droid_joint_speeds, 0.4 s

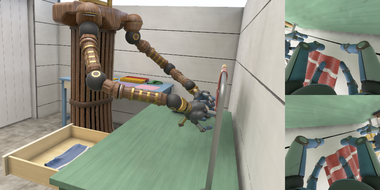R joints 43 54 -85 72 110 -32 -88, 889 -61 963, 48 79 -38, -17 52 84, 80, tips 0 -50 178, 49 0 178, 0 49 178, -49 0 178. L joints 61 56 -105 99 14 -21 20, 835 154 957, 80 -46 -38, -10 53 -84, 77, tips 0 49 178, 48 0 178, 0 -48 178, -48 0 178. Torso joints 422. Base. Camera 1221 -1297 1343, -53 82 -22, 83 56 7

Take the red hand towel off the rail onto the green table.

[-0.01, 0.02, -0.01, 0.02, -0.02, 0.02, 0.05, 0.65, 0.000, 0.014, 0.001, -0.010, 0.000, 0.002, 0.000, -0.013, 0.002, 0.009, 0.000, 0.002, -0.02, 0.02, 0.02, 0.01, 0.01, -0.03, 0.01, 0.65, 0.000, -0.007, 0.003, -0.006, 0.000, 0.003, 0.000, 0.006, 0.003, 0.006, 0.000, 0.003, 0.000, 0.000, 0.000, 0.000]
